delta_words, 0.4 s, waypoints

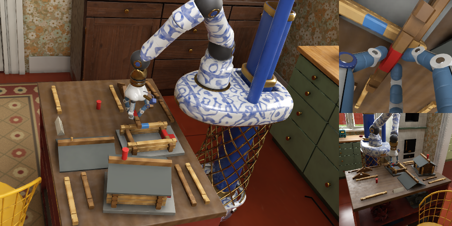R 18 970 1346, 2 100 2, -95 2 -31, 20, tips 0 -21 146, 14 10 145, -14 10 145. Base. Camera 1077, 10 57 82, 99 -17 0

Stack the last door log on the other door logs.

R right 110 near 20 tipaway 1 ccw 2 tipright 2 close 15t500504499i498498499m502497499 B500500500
